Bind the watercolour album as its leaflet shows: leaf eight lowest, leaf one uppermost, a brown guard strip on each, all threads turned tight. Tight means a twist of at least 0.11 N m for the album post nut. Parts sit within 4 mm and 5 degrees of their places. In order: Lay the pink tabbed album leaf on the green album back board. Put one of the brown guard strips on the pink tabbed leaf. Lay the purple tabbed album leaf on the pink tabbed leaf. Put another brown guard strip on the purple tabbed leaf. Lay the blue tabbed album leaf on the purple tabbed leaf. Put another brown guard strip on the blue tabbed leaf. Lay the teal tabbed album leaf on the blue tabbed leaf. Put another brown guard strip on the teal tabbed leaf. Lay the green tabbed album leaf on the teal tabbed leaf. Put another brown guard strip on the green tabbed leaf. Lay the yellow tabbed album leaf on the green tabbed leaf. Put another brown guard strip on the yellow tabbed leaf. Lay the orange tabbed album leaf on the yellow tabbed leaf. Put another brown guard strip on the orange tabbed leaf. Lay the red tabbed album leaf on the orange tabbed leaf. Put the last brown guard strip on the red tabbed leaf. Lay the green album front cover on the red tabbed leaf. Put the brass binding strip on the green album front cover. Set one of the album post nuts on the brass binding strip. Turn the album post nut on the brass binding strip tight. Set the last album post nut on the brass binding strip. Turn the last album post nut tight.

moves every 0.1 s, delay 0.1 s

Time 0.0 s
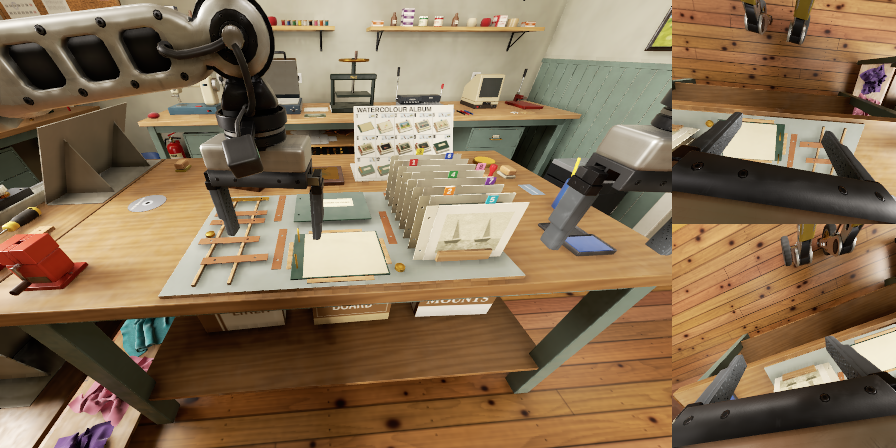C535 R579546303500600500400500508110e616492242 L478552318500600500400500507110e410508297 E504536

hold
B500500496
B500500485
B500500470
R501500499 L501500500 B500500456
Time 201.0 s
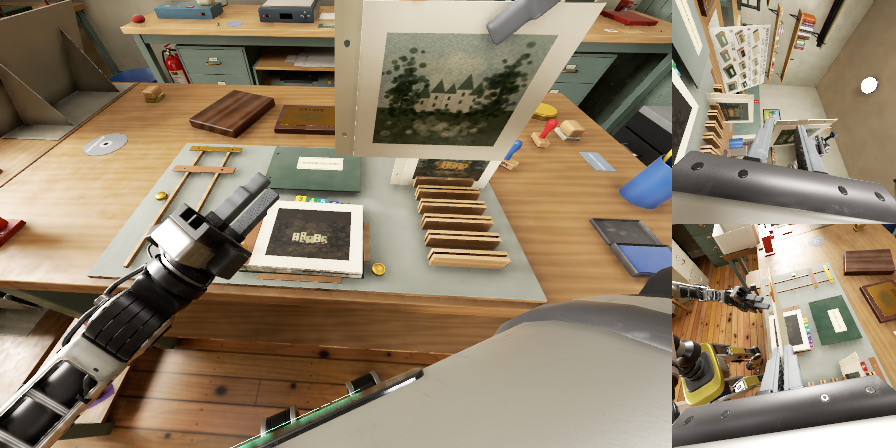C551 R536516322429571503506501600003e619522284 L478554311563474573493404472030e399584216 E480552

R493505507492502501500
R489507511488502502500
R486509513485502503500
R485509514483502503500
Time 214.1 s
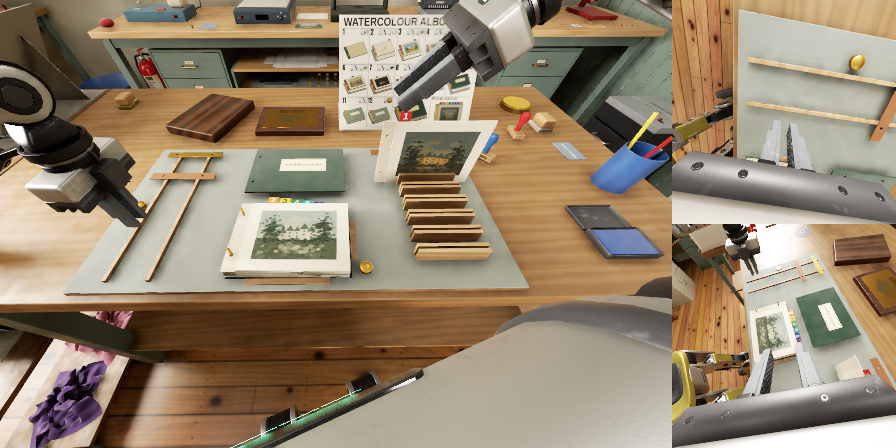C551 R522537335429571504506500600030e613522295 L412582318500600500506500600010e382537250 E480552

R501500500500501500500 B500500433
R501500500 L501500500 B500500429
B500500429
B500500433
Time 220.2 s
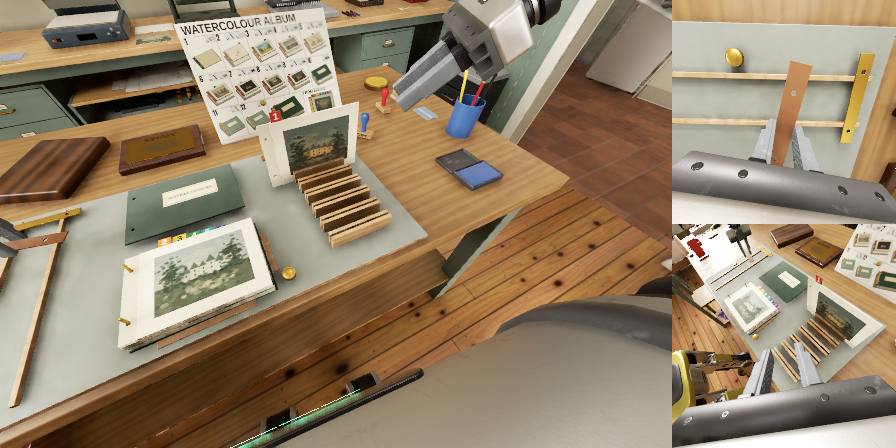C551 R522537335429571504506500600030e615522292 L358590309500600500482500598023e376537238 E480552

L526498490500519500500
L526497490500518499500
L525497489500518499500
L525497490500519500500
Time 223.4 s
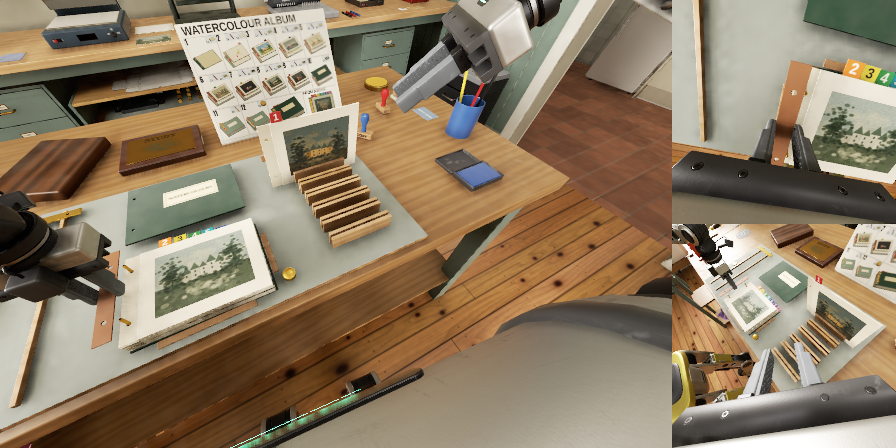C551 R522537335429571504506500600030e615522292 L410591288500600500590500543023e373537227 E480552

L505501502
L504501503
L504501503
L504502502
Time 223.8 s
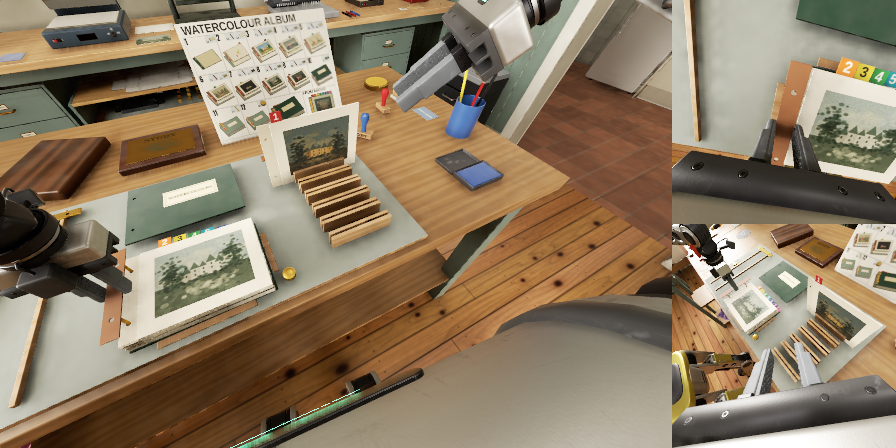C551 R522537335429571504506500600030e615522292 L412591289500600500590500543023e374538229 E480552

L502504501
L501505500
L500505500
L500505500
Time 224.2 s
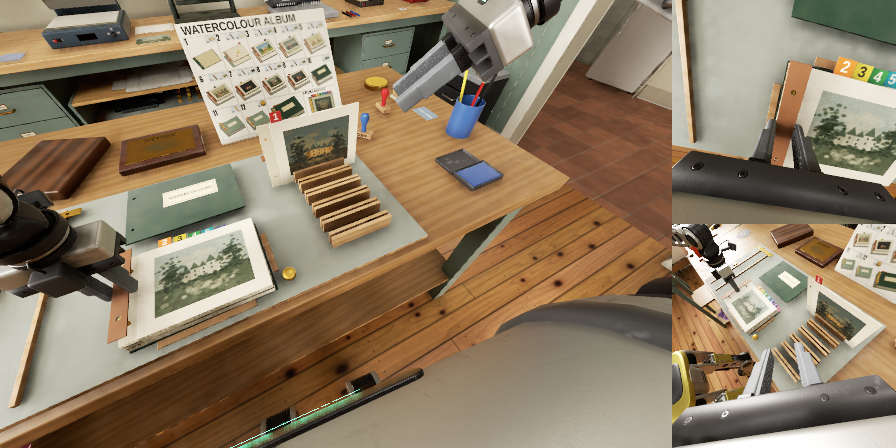C551 R521537335429571504506500600030e615522292 L413593290500600500590500543023e374538229 E480552

L500506500
L500506500
L500505500
L500504500
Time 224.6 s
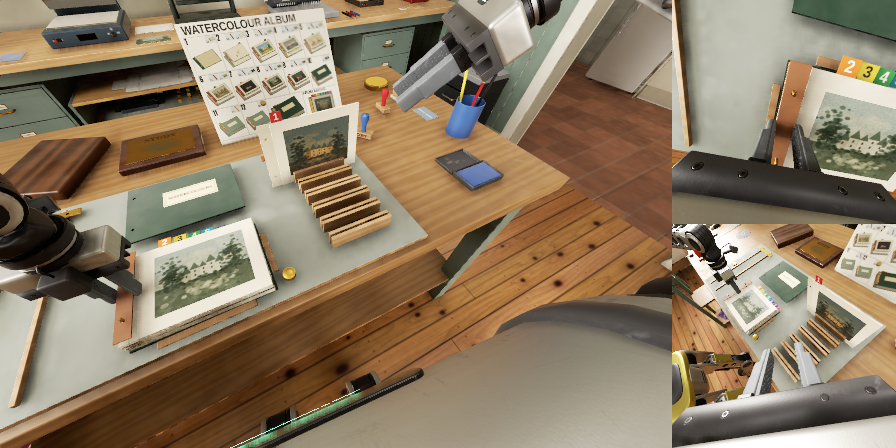C551 R521537335429571504506500600030e615522292 L413596290500600500590500543023e374539229 E480552

hold
hold
hold
L500501500500499500510
hold
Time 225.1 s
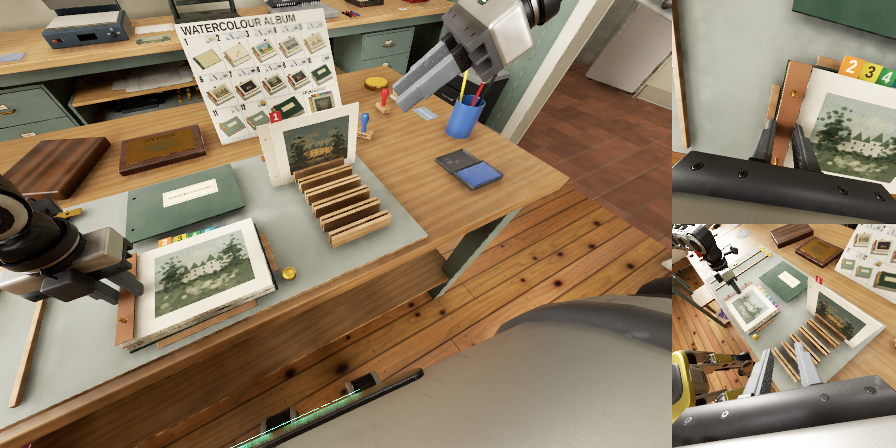C551 R521537335429571504506500600030e615522292 L413596290500600500590500544023e374539229 E480552

L500501500500500500500
hold
L501496500
L501486500
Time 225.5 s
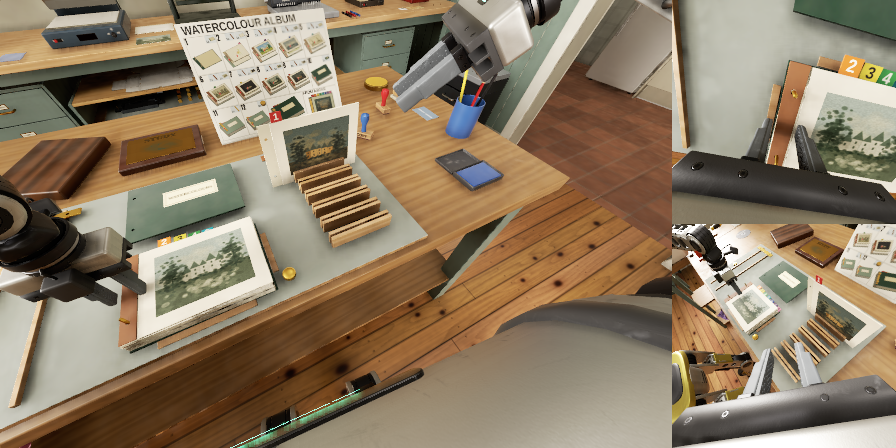C551 R522537335429571504506500600030e615522292 L413595290500600500590500544033e374539229 E480552

L504477501
L510472501
L518473503
L525479504
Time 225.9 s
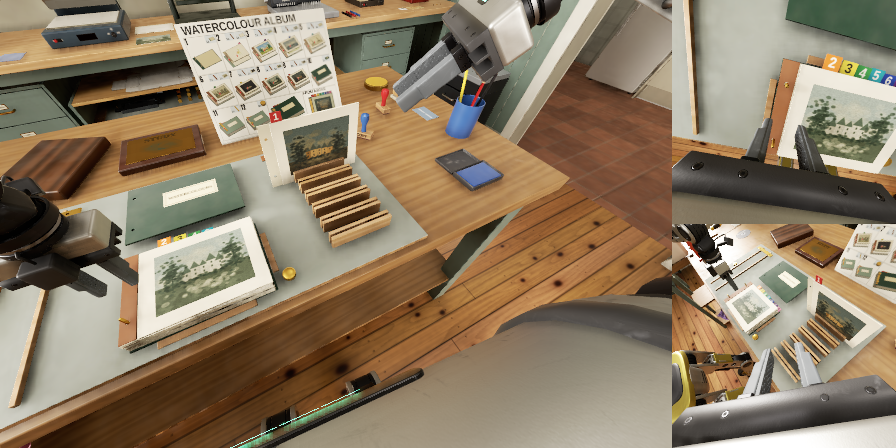C551 R522537335429571504506500600030e615522292 L419583291500600500590500544033e375536233 E480552

L526484504
L524487503
L520490502
L515492502
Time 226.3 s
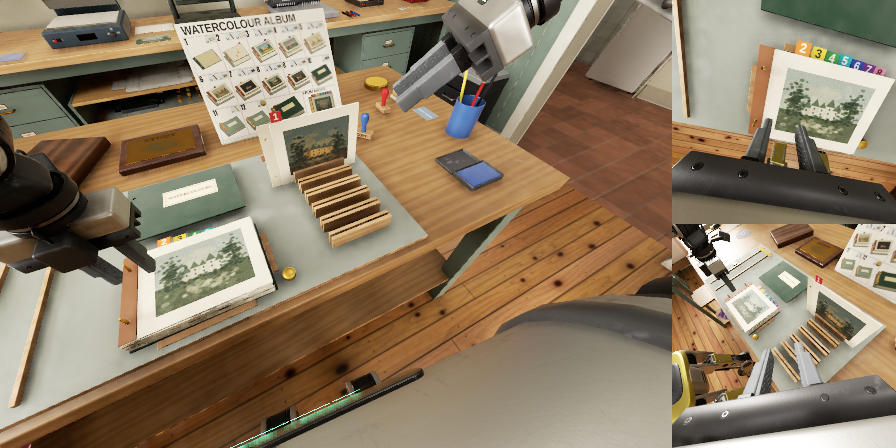C551 R521537335429571504506500600030e615522292 L429578292500600500590500544033e377536242 E480552

L510495502
hold
hold
hold
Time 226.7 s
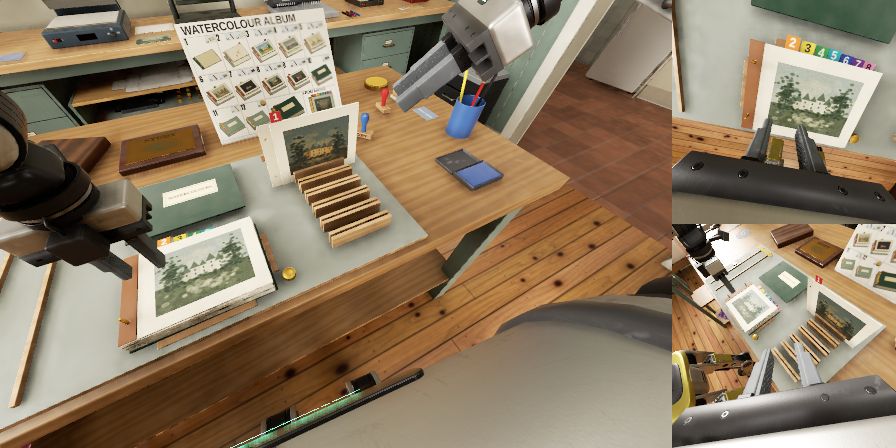C551 R521537335429571504506500600030e615522292 L431577292500600500590500544033e378535245 E480552

L500500500 B500500503
B500500512
B500500525
R499500500 L499500499 B500500537
B500500548
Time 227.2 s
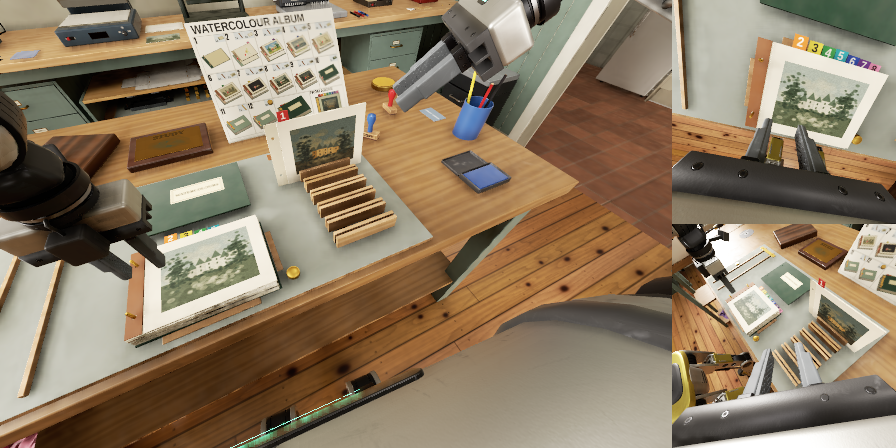C551 R521537335429571504506500600030e615522292 L431577292500600500590500544033e378535244 E480552

R499500500 B500500557
R499500500 B500500565
R499500500 B500500570
B500500573
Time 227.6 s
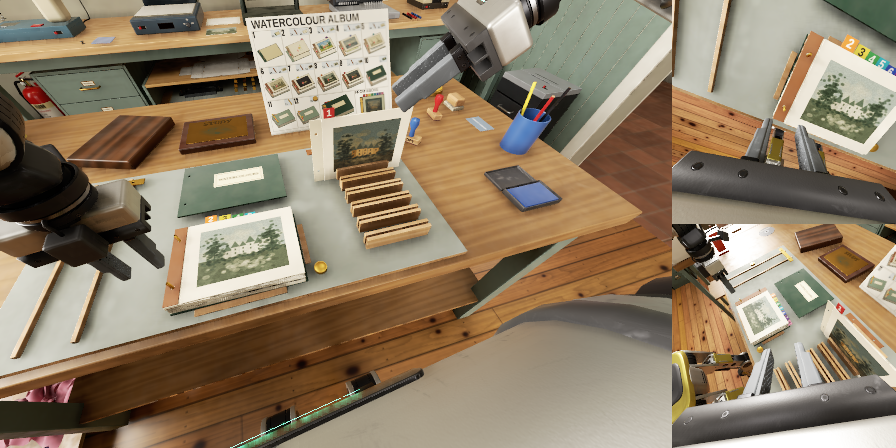C551 R521537335429571504505500600030e612522295 L431577292500600500590500544033e378535241 E480552

B500500574
B500500572
B500500568
B500500562
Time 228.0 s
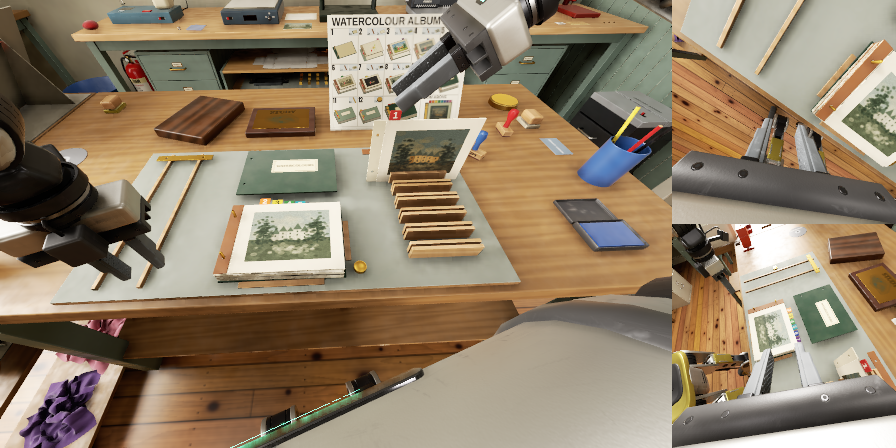C551 R521537335429571504506501600030e615522292 L431577292500600500590500544033e378535244 E480552

B500500554
B500500544
B500500533
R501500500 B500500521
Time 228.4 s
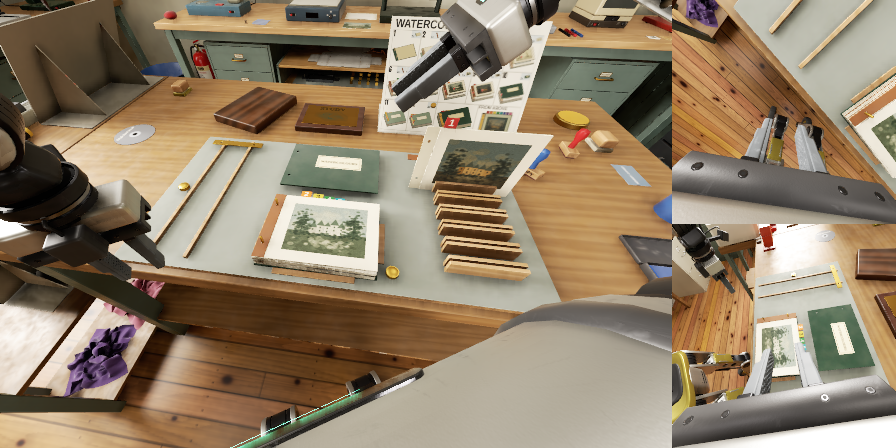C551 R521537335429571504506500600030e615522292 L431577292500600500590500544033e378535244 E480552

hold
R502500500 L501500501
hold
R500500500
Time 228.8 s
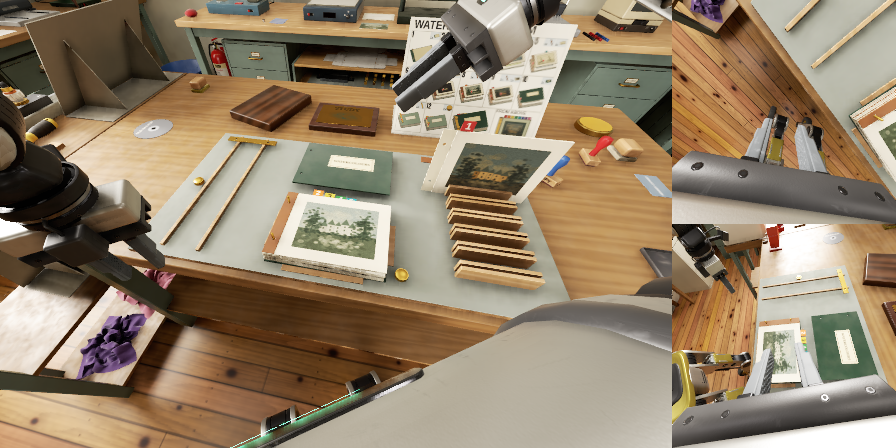C551 R522537335429571504506500600030e615522292 L431577292500600500590500544033e378536244 E480552

hold
hold
hold
R507501502 L506500504503499497497
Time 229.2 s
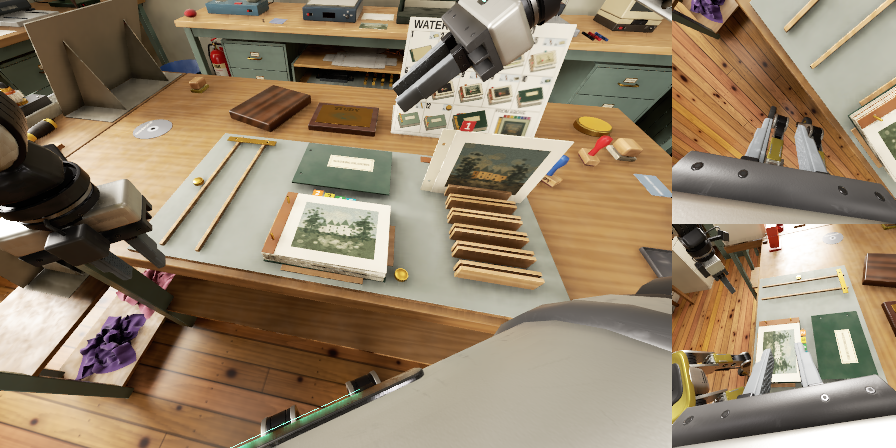C551 R521537335429571504506500600030e615522292 L431577292500600500590500544033e378535244 E480552

R514502505500501500500 L513500508506497493500
R520503508500502500500 L520499510508496491500
R524503509500502500500 L524499513510496489500
R528504511500502500500 L526499515512495487500
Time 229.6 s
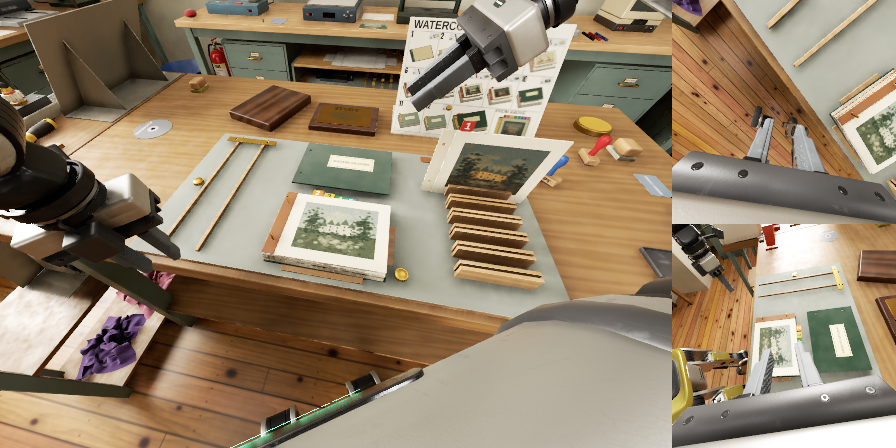C551 R531538339429570506508500600030e617524288 L440577298515598515586479548030e378538244 E480552

R531504512500502500500 L526499515512495487500
R532504512500502500500 L526498516512495487500
R533505512500502500500 L526498516512495487500
R533505512500502499500 L526498515512495487500
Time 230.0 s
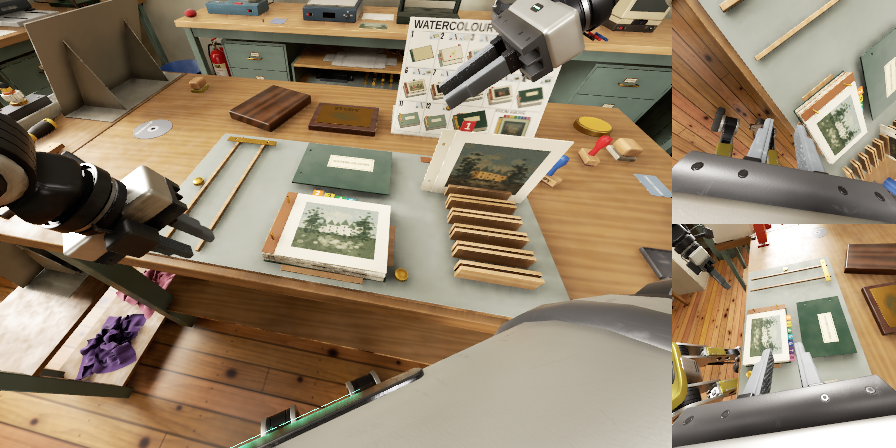C551 R546540344429570508511500599030e620525282 L452576305532589534575455548030e379543243 E480552

R532505513500502499500 L526497515512495487500
R532505513500502500500 L525497515512495486500
R532505512500503500500 L525497515512495486500
R533504512 L525496515513495487500
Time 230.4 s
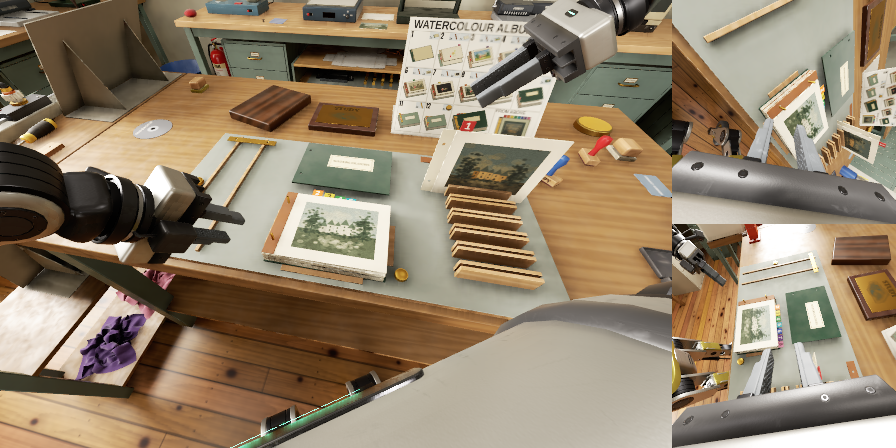C551 R558542349430570510514500599030e621526279 L462575310544575549562435544030e381549242 E480552

R533505512500502500500 L525496514513495487500
R532506512500502500500 L523495513512496487500
R531506511500502499500 L522493511512497487500
R529508508500502499500 L520492508513498487500
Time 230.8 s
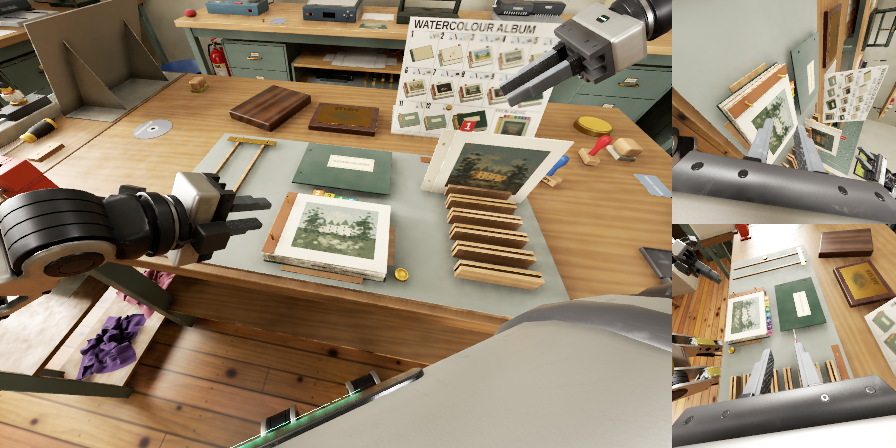C551 R575545354430571512517500598030e621526279 L474572317555551566542415531030e384559241 E480552

R527510505 L518491506513499487500
R524511501500501500500 L516489503513501487500
R520511500 L514487501513502487500
R516511499 L513486499514503487500
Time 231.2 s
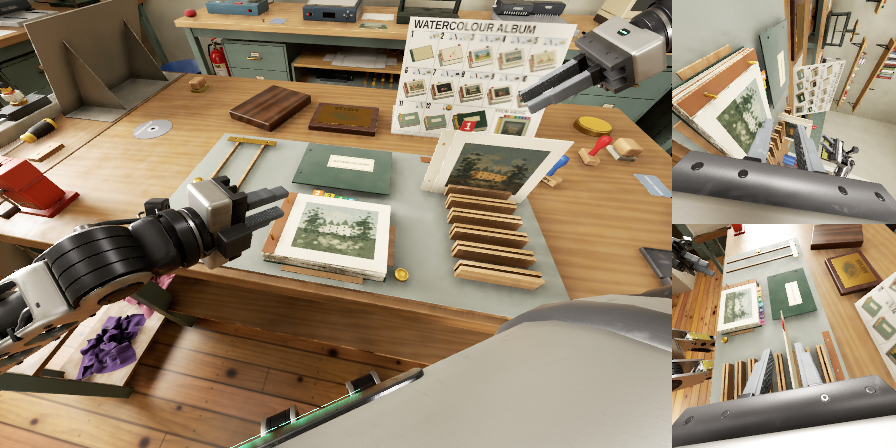C551 R585550355430570513519500598030e622526277 L481566318564525573524404512030e388568237 E480552

R514510498 L512486498514503488500
R512508498 L510486497513504488500
R508507498 L510486496513504488500
R504504499 L510486496513504489500
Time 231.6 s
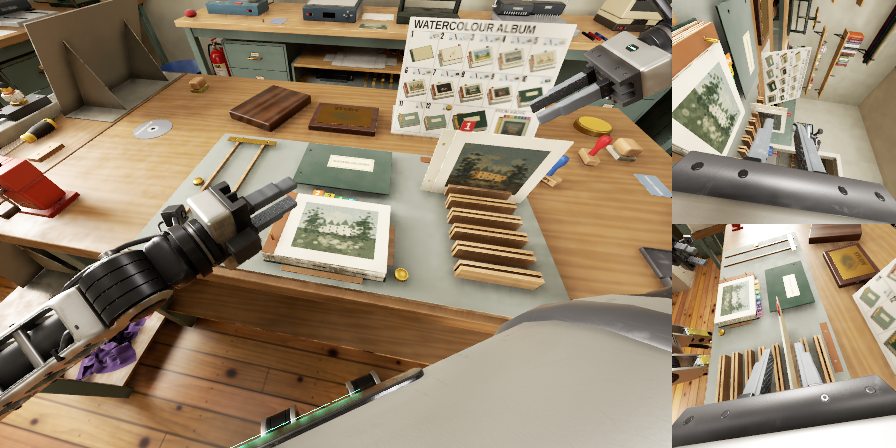C551 R589553354430571513519500598030e622527276 L485561316570501571508401493030e393576231 E480552

L509487496512503490500
L507488496510503491500
L506490497509503492500
L505492497507502493500
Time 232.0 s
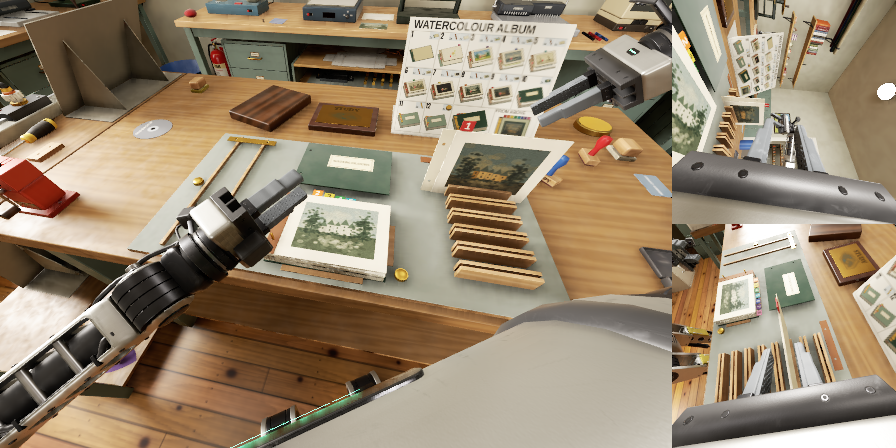C551 R589553354430571513519500598030e622527276 L489555314572478566492403476030e398582229 E480552

L503495498505501495500
hold
R500500500
L500500500
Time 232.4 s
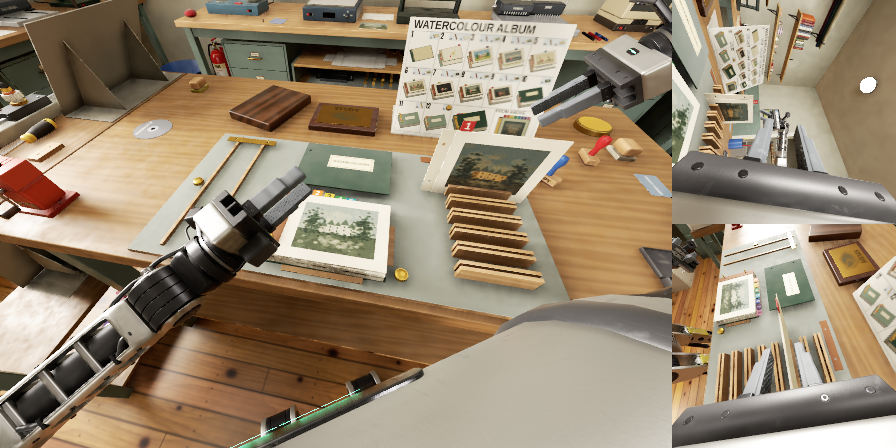C551 R589553354430571513519500598030e622527276 L489554314572474565489404473030e400583229 E480552

hold
R500502500
R500511499
R500521498e502505495 Le500500500
R500526499
R499526500
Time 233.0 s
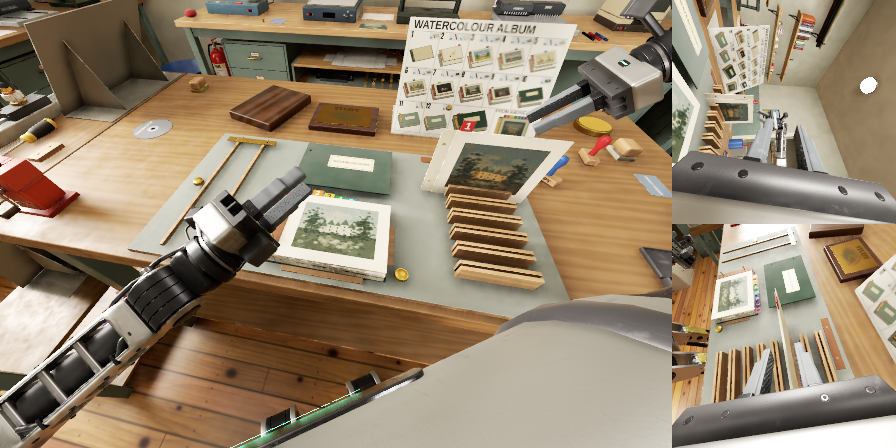C551 R589559353430571513519500598030e623528275 L489554314572474565489404473030e400583229 E480552

R500524499
R500517499
R500509500
hold
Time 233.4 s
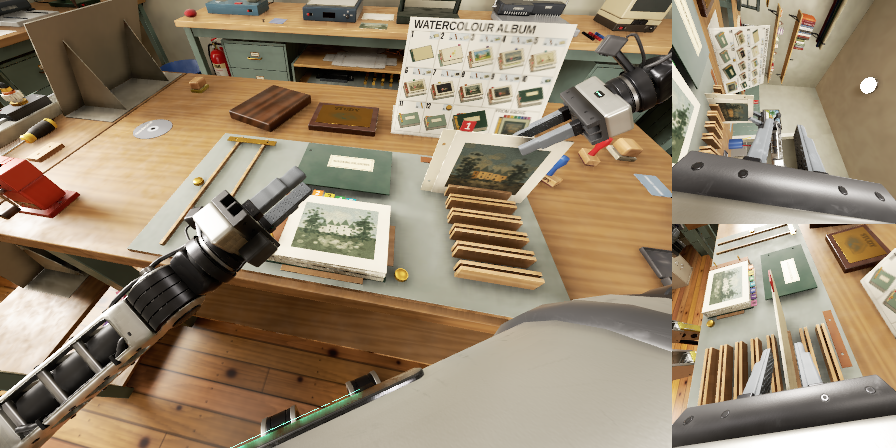C551 R589569353430571513519500598030e623528274 L489554314572474565489404473030e400583229 E480552

hold
hold
R500500500500500500470
hold
hold
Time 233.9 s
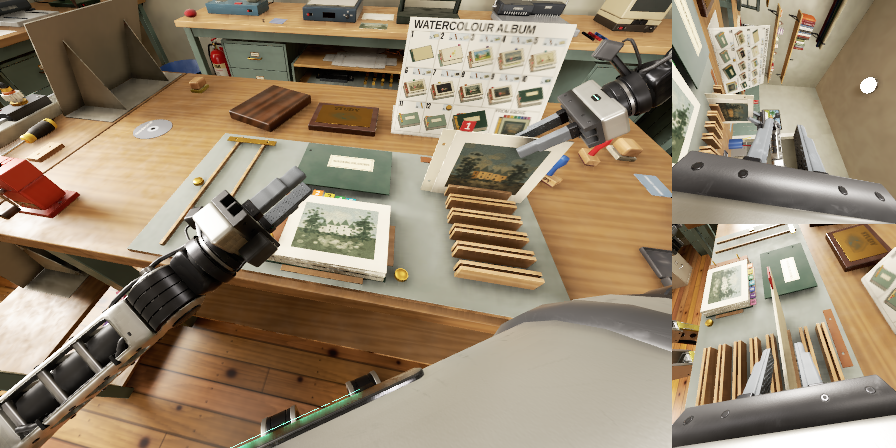C551 R589569353430571513519500598007e623528274 L489554314572474565489404473030e400583229 E480552

hold
R500495500
R500488500
R499477500
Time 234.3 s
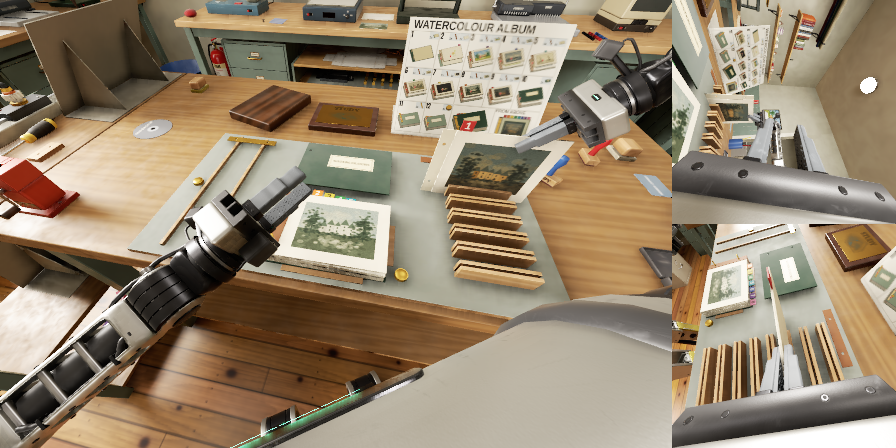C551 R589567353431571513519500598003e623528274 L489554314572474565489404473030e400583228 E480552

R498467500
R491462501
R481460504
R473461505
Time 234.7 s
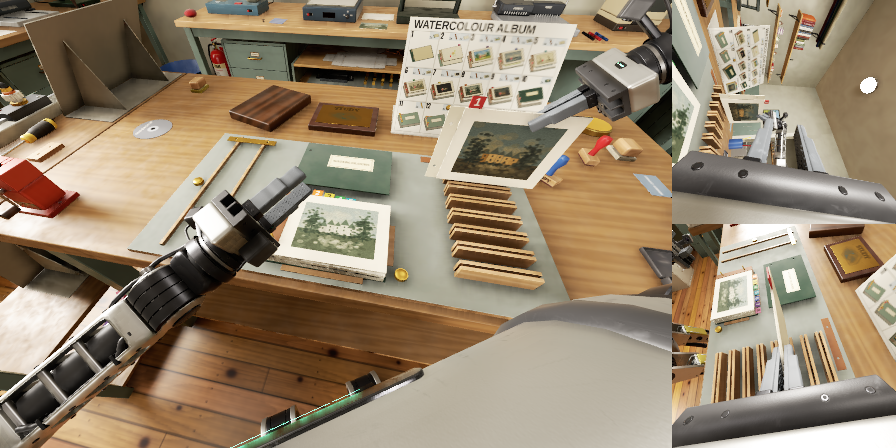C551 R585551354431571513519500598003e622527277 L489554314572474565489404473030e400583229 E480552

R470461506
R470462506
R470463506
R471464505
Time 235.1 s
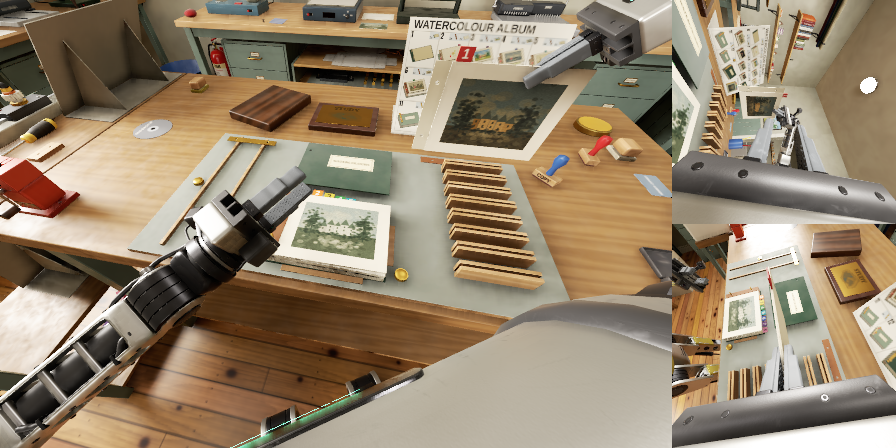C551 R573536356431571513519500598003e619524285 L489554314572474565489404473030e400583228 E480552

R473466505
R477470504
R480474504
R484480503e492489510
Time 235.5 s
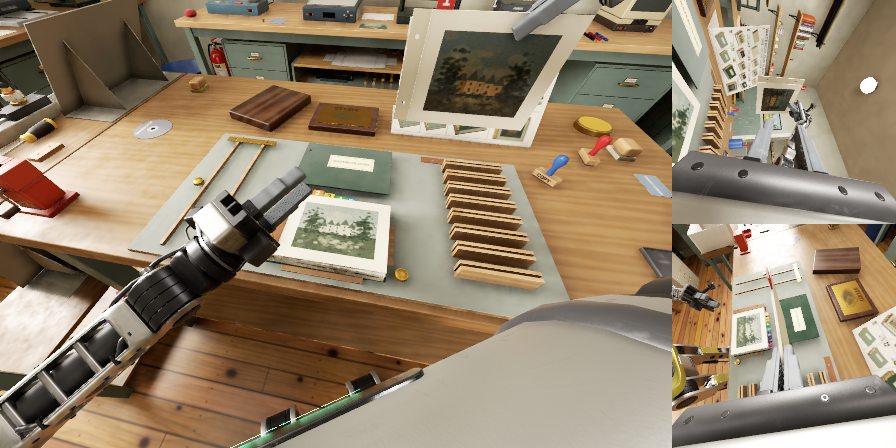C551 R561520359431571513519500598003e614520293 L489554314572474565489404473030e400583228 E480552

R487485503
R492489502 L500500500
hold
R500499500
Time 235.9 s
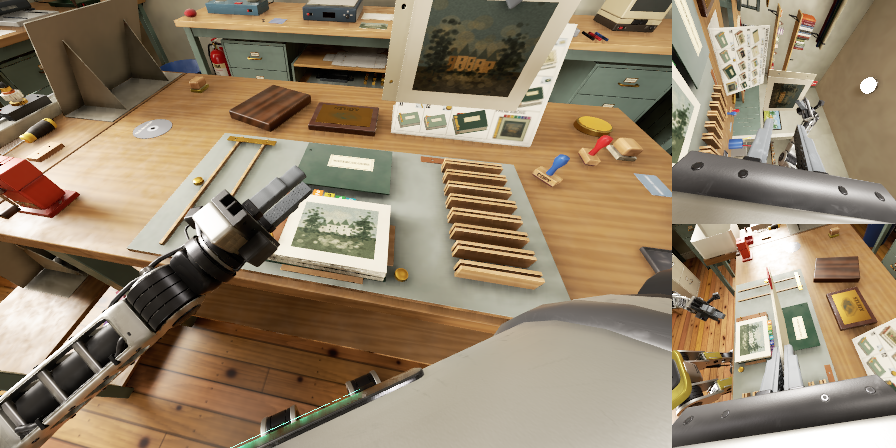C551 R557515360431571513519500598003e612517295 L489554314572474565489404473030e400583229 E480552

hold
hold
R496502499496501501500
R491505497492502503500
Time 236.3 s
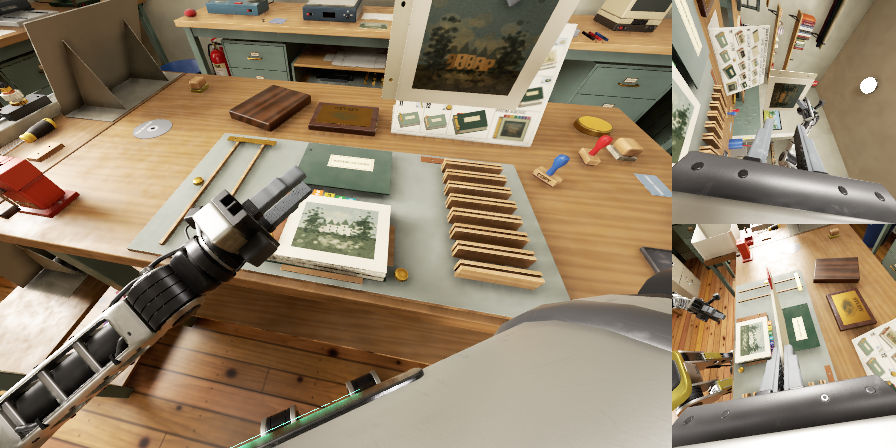C551 R556516359430570511520505598003e612517296 L489554314572474565489404473030e400583229 E480552

R487507496488502504500
R485508496485502504500
R484509496484502504500
R483510495483502505500
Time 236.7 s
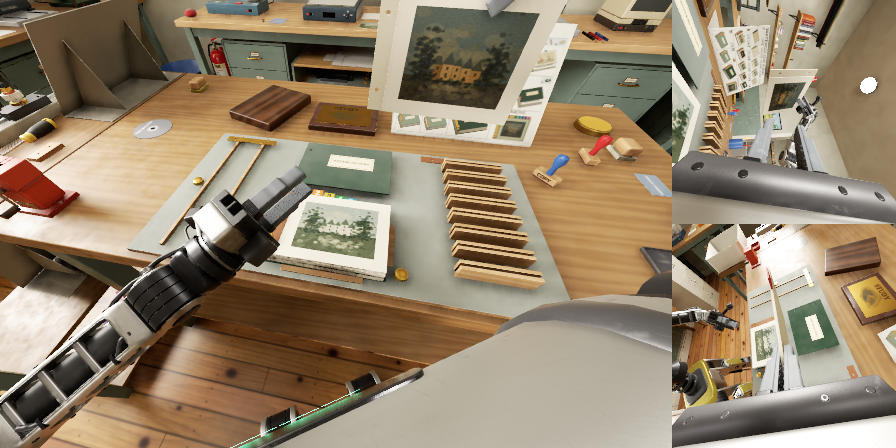C551 R550519358426567499521525595003e610517298 L489554314572474565489404473030e400583229 E480552

R483510495483502505500
R483509496483503505500
R483508496483503505500
R483509496483502506500
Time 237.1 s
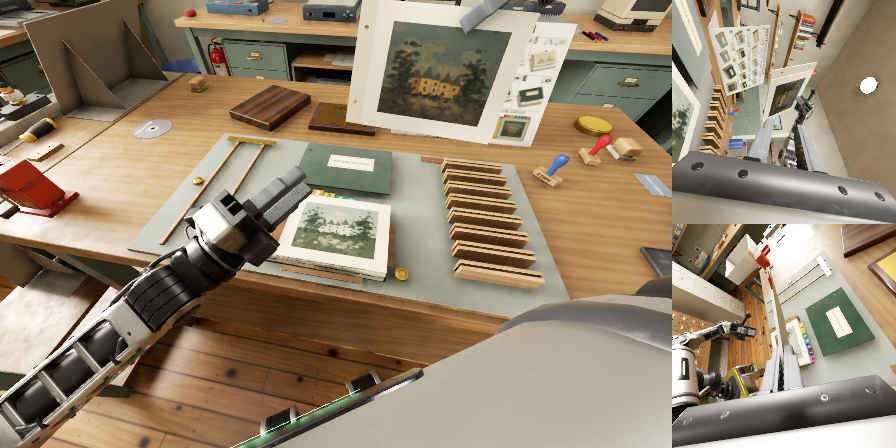C551 R543524356421559485522550584003e608519301 L489554314572474565489404473030e400583229 E480552

R483511496483502506500
R483511496483502505500
R482512496484502505500
R483513496484503505500
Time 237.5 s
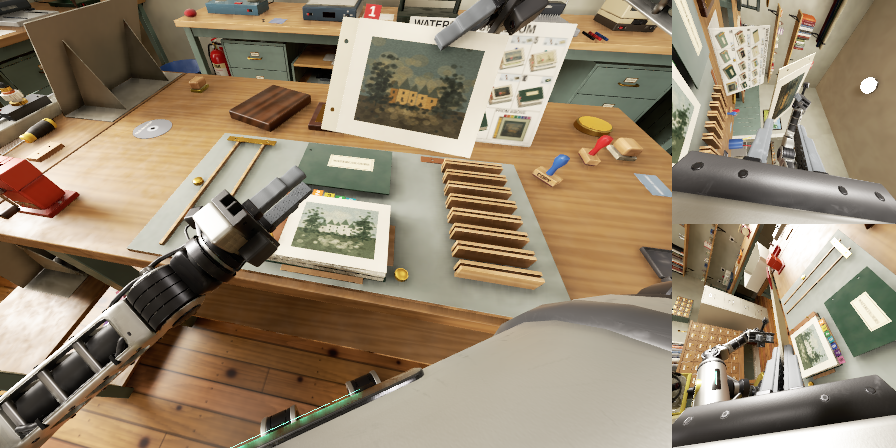C551 R535529354416547474519572567003e606521303 L489554314572474565489404473030e400583229 E480552

R484514496483503505500
R484514497483502505500
R484513497484502505500
R485512497485502504500
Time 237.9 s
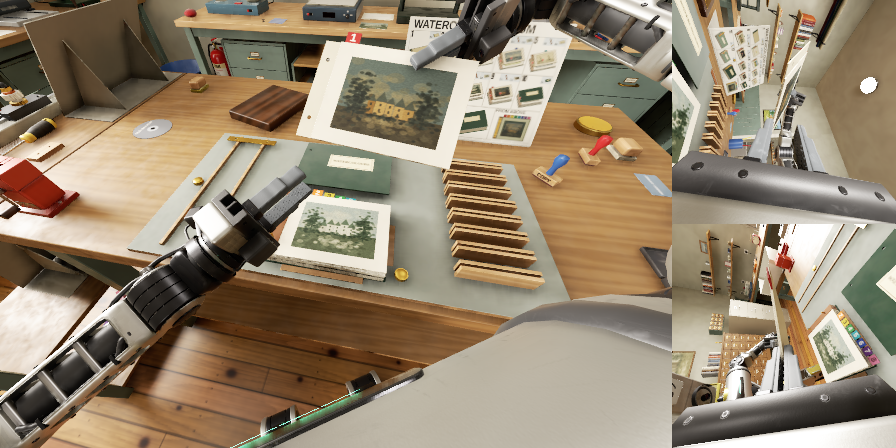C551 R527536352411531467515589543003e605525305 L489554314572474565489404473030e400583229 E480552

R487511497487502503500
R489509498489501503500 L501499501
R492507499492501503500 L507497506
R494505499494501502500 L513496512
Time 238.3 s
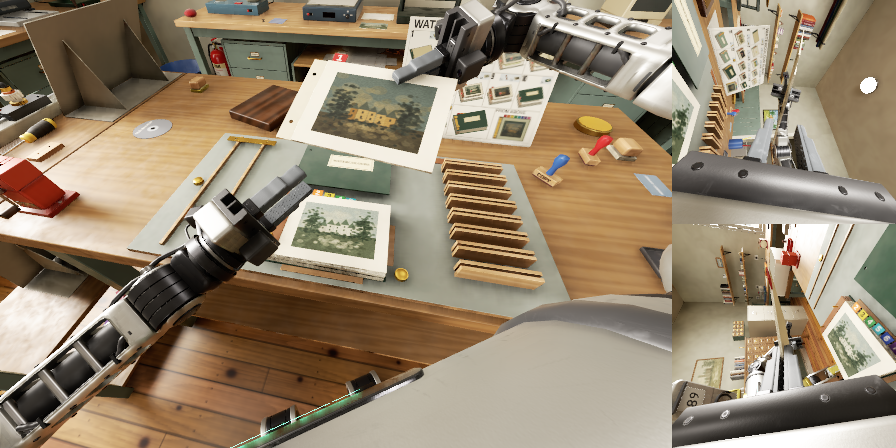C551 R523539352409523465512595530003e604528306 L490554315572474565489404473030e401584230 E480552

R497503499 L518494516
L520493517
L519492516
L516494514
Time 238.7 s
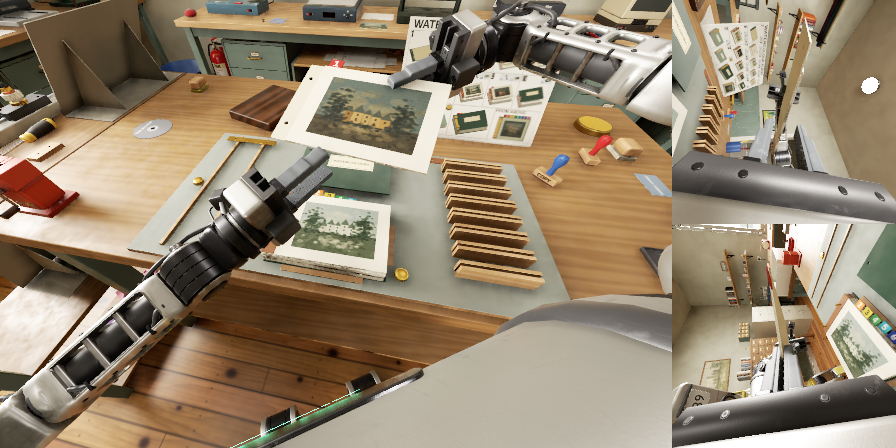C551 R522540352409521464511596527003e603528306 L499550323572473565489404473030e408586240 E480552

L512496511
L509496508
L505498504
R500499500499500501500
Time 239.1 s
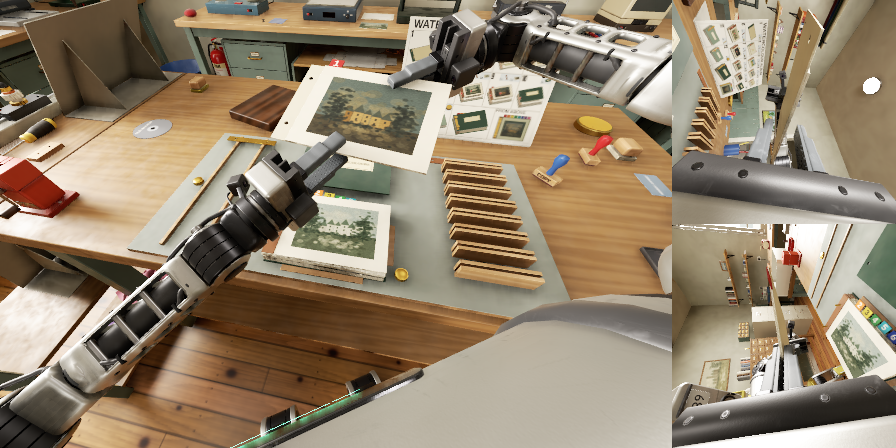C551 R522540352409521464511595527003e603528306 L503549326572474565489404473030e412586245 E480552

hold
R500500500
R500500500500500500500
hold
L500500500500500500470
hold
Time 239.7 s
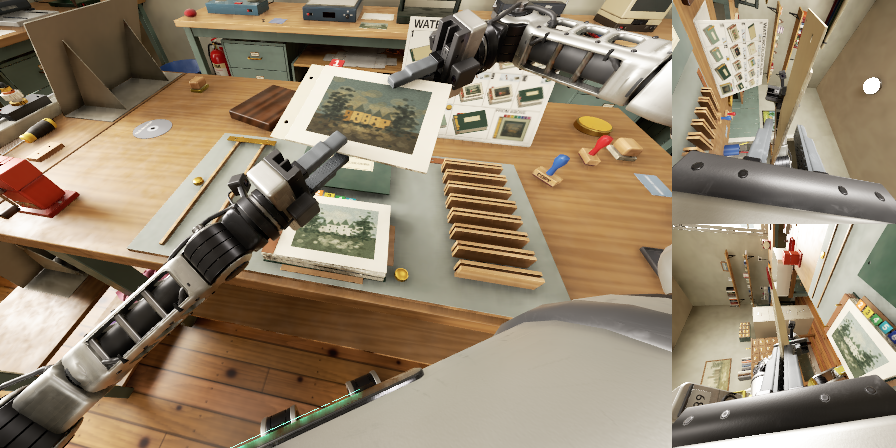C551 R522540352409521464511596527003e603528307 L503549326572474565489404473030e412586245 E480552

hold
hold
hold
hold
R500500500500500500527
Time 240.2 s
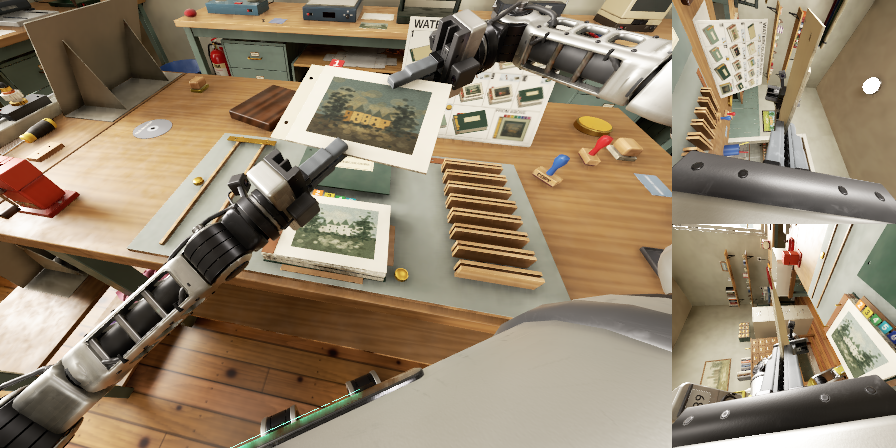C551 R522540352409521464511596527003e603528307 L503549326572473565489404473003e412586245 E480552

hold
R500500500
hold
R506499502
